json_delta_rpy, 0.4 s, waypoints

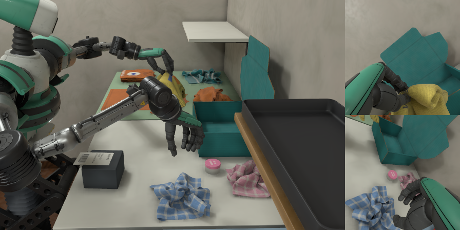R 550 -251 985, -1 0 -100, 69 72 0, 30, tips 15 24 124, 21 69 126, 4 69 125, -13 70 121, -27 72 110. L 524 196 1072, 57 -3 -82, -82 4 -58, 1, tips 16 -36 125, 22 -52 126, 6 -51 126, -13 -47 121, -28 -49 109. Base. Camera 515 -1025 1418, 2 92 -40, 100 -2 0

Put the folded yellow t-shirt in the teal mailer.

{"right": {"position": {"x": 0.1, "y": 0.2, "z": 0.0}, "grip": 0.32, "thumb": {"thumb_x": 0.2, "thumb_y": -0.3, "thumb_z": 0.0}, "index": {"index_x": -0.4, "index_y": -0.1, "index_z": -0.4}, "middle": {"middle_x": 0.0, "middle_y": 0.1, "middle_z": 0.0}, "ring": {"ring_x": 0.0, "ring_y": 0.1, "ring_z": 0.0}, "little": {"little_x": 0.0, "little_y": 0.2, "little_z": 0.0}}, "left": {"position": {"x": -7.9, "y": 13.0, "z": 0.3}, "grip": 0.00, "thumb": {"thumb_x": 5.3, "thumb_y": -41.3, "thumb_z": -22.5}, "index": {"index_x": -4.0, "index_y": 25.0, "index_z": -12.0}, "middle": {"middle_x": -1.2, "middle_y": 11.1, "middle_z": -6.9}, "little": {"little_x": 0.1, "little_y": 0.1, "little_z": -0.1}}, "base": {"forward": 8.4, "left": -12.8, "turn_left": 0.1}}
